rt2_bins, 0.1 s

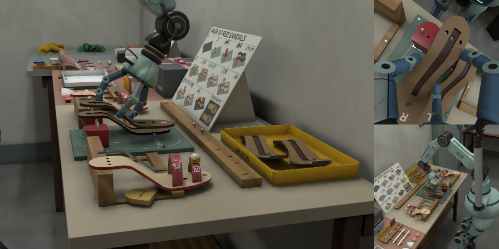R 358 -10 94, -57 -4 -82, -6 100 -1, 77, tips 0 -39 147, 45 28 147, -42 25 146. Base. Camera 192 -1171 377, 28 92 -27, 96 -28 1

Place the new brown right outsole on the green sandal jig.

0 128 123 122 129 129 127 143 128 128 128 128 128 128 128 128 128 128 128 128
